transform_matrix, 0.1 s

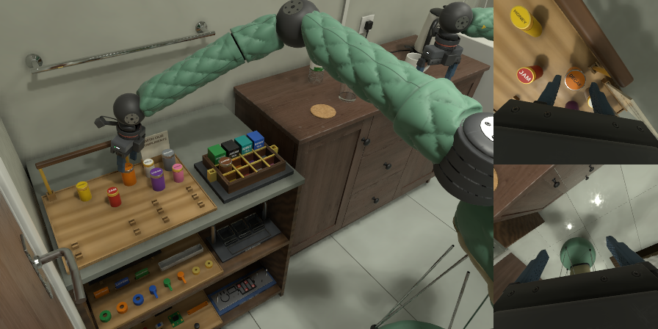R 631 -114 1018, 0 0 -100, 0 -100 0, 110. L 668 885 833, 13 19 -97, 81 -58 -1, 54. Base. Camera -303 789 1609, 73 -22 -65, -26 -96 3
right matrix: 1.000 -0.001 -0.002 0.631 -0.001 -1.000 0.000 -0.114 -0.002 0.000 -1.000 1.018; gripper: 0.110
left matrix: 0.568 0.813 0.126 0.668 0.791 -0.582 0.190 0.885 0.228 -0.008 -0.974 0.833; gripper: 0.054
base: 0.000 0.000 0.000

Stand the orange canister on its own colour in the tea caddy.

right matrix: 1.000 -0.001 -0.002 0.631 -0.001 -1.000 0.001 -0.114 -0.002 -0.001 -1.000 1.018
left matrix: 0.568 0.813 0.126 0.668 0.791 -0.582 0.189 0.884 0.227 -0.008 -0.974 0.815
